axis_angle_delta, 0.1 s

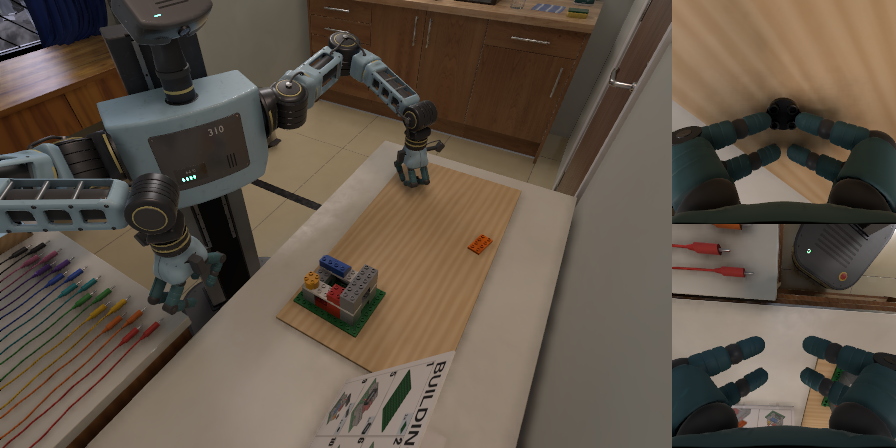R 385 -132 887, 0 0 -100, -50 86 0, 32, tips 19 -24 109, 19 24 109, -19 24 109, -19 -24 109. L 239 526 765, 0 0 -100, 97 -26 0, 20, tips 19 17 109, 19 -19 109, -19 -11 109, -19 11 109. Base. Camera 870 -122 1451, -61 38 -69, 54 84 -2

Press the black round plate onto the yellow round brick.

right position: 0.0 0.0 0.0; gripper: 3.2; thumb: 0.0 0.0 0.0; index: 0.0 0.0 0.0; middle: 0.0 0.0 0.0; ring: 0.0 0.0 0.0
left position: 0.0 0.0 0.0; rotation: -0.70 0.72 0.04 0.3; gripper: 0.5; thumb: 0.0 -0.8 -0.5; index: 0.0 1.2 -0.7; middle: 0.0 0.7 -0.7; ring: 0.0 -0.7 -0.7
base: 0.0 0.0 0.0
